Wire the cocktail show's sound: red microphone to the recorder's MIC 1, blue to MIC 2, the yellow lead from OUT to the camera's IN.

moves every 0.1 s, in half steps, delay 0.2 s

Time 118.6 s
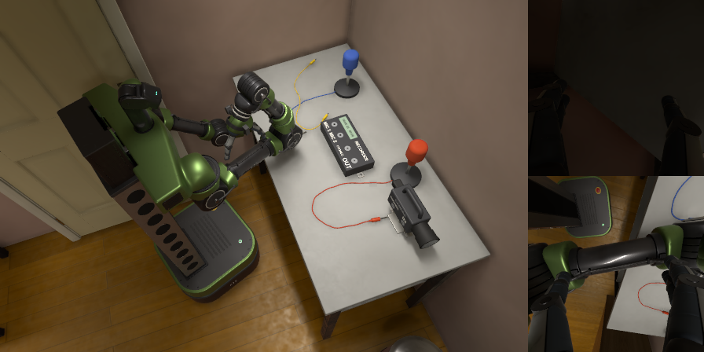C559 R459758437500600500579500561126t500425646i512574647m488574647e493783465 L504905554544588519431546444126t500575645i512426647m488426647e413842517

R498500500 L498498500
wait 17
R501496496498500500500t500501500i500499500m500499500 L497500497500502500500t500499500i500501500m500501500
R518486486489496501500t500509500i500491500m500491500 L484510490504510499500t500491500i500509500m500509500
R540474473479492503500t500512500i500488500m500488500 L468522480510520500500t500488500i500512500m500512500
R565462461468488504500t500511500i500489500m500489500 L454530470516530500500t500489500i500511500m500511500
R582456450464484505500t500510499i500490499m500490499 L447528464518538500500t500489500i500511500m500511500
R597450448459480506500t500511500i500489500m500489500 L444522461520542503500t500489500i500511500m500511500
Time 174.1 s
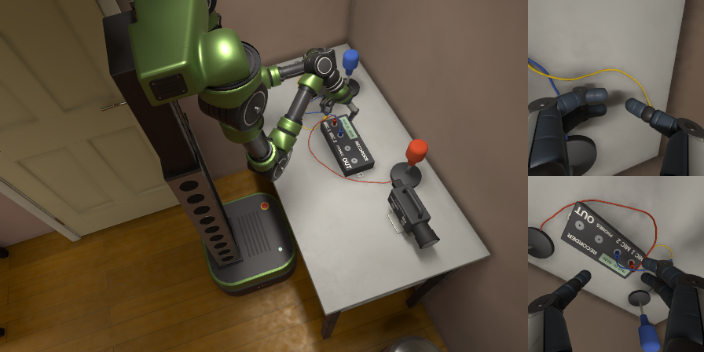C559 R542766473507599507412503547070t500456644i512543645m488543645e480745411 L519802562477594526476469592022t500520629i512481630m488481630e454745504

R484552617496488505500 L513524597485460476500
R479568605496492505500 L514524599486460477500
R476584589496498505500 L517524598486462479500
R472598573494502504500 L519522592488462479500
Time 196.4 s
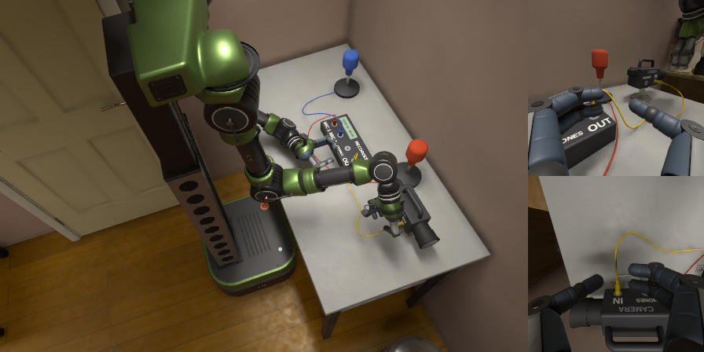C559 R567781369498600497464502593031t500476629i512524631m488523631e478747392 L539788442593489466466504406031t500525630i512476630m488476630e424747501

hold
L496498499
hold
hold
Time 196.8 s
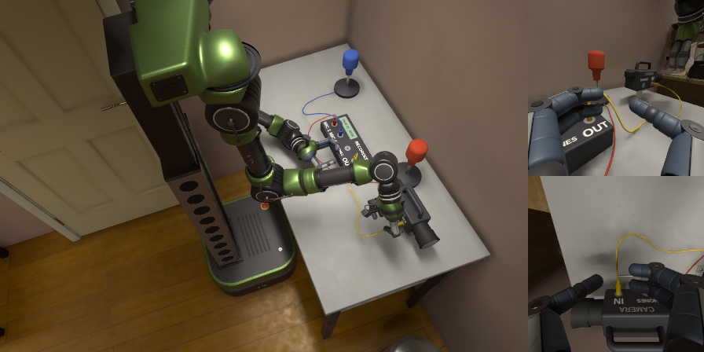C559 R567781369497600497464502593032t500475629i512524631m488524631e479747392 L540789440592486463463503407032t500525630i512476630m488476630e427748499

hold
hold
hold
hold
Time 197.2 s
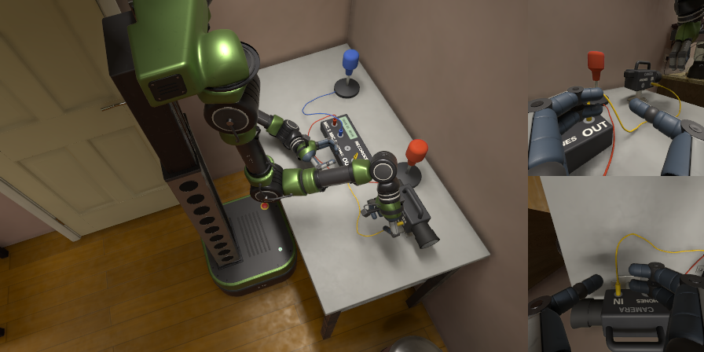C559 R567781369498600497464502593032t500475629i512524631m488524631e479747392 L540789440592486463463503407032t500525630i512476630m488476630e427748499

hold
hold
hold
hold
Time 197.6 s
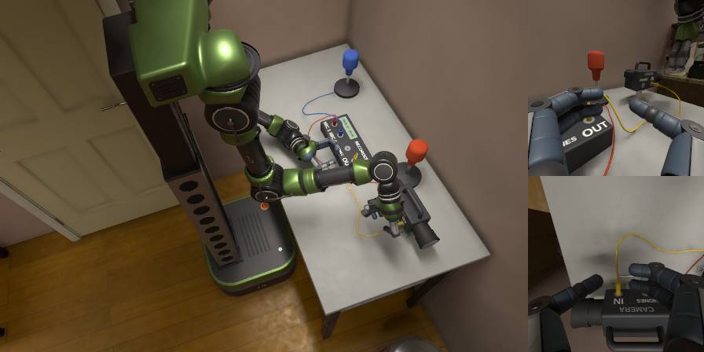C559 R567781369497600497464502593032t500475629i512524631m488524631e479747392 L540789440592486463463503407032t500525630i512476630m488476630e427748499

hold
hold
hold
hold
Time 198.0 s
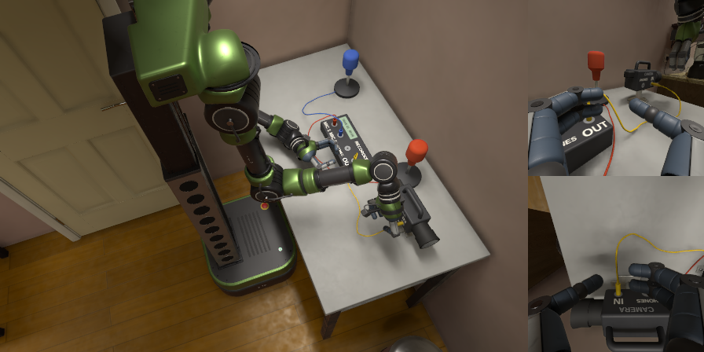C559 R567781369497600497464502593032t500475629i512524631m488524631e479747392 L540789440592486463463503407032t500525630i512476630m488476630e427748499

done
